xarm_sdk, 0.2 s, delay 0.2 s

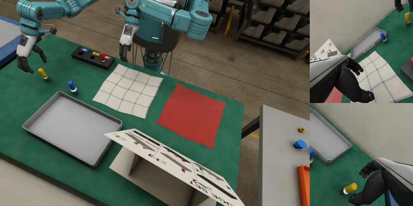R 706 -328 111, 0 0 -100, 100 -10 0, 61, tips 15 9 125, 21 84 126, 4 85 125. L 482 16 145, 0 0 -100, -99 -15 0, 63, tips 15 -8 124, 21 -85 126, 4 -85 125. Base. Camera 1034 327 686, -53 -12 -84, -36 93 9
right.set_servo_cartesian([705.6, -328.1, 110.6, 179.9, 0.2, 84.5])
right.set_gripper_position(536)
right.move_thumb(15.1, 8.9, 124.5)
right.move_index(21.1, 84.3, 125.6)
right.move_middle(4.2, 84.5, 125.4)
left.set_servo_cartesian([481.8, 15.6, 144.8, 179.9, 0.2, -81.6])
left.set_gripper_position(554)
left.move_thumb(15.4, -7.7, 124.4)
left.move_index(20.8, -85.3, 125.7)
left.move_middle(3.9, -85.3, 125.0)
base.move(0.0, 0.0, 0.0)

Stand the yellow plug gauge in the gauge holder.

right.set_servo_cartesian([706.1, -329.3, 73.5, 180.4, 0.1, 84.0])
right.set_gripper_position(215)
right.move_thumb(15.1, 27.0, 124.6)
right.move_index(21.1, 63.0, 125.7)
right.move_middle(4.2, 64.0, 125.4)
left.set_servo_cartesian([481.9, 15.5, 144.9, 179.9, 0.2, -81.7])
left.set_gripper_position(557)
left.move_thumb(15.5, -7.8, 124.4)
left.move_index(20.8, -85.5, 125.7)
left.move_middle(4.0, -85.6, 125.0)
base.move(0.0, 0.3, 0.0)
